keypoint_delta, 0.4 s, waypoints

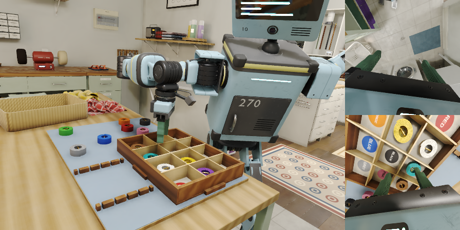R -9 290 724, 0 100 0, -18 0 -98, 62. L 779 55 720, 0 100 0, 100 0 8, 110. Base. Camera 1278, 2 29 96, 100 -8 0

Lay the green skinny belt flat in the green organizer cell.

R386501550507500499496500502 L500500500 B500500500
